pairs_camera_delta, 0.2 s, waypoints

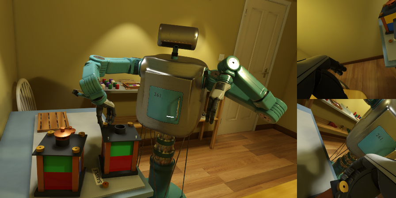R -195 109 951, -11 95 30, 53 -20 83, 25, tips 15 27 124, 24 66 125, 6 67 125. L 254 66 858, -11 95 29, 42 -22 88, 96, tips 15 12 123, 21 -106 124, 4 -106 125. Base. Camera 1384, 11 -95 -29

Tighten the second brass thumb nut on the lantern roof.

R: position x=-1 y=+0 z=-1 rotation rx=-0.7 ry=+2.7 rz=+1.2 grip=-4 thumb thumb_x=+0 thumb_y=+3 thumb_z=+0 index index_x=+0 index_y=-3 index_z=+0 middle middle_x=+0 middle_y=-4 middle_z=+0 | L: position x=+0 y=+0 z=+0 | base forward=+0 left=+0 turn_left=+0.0
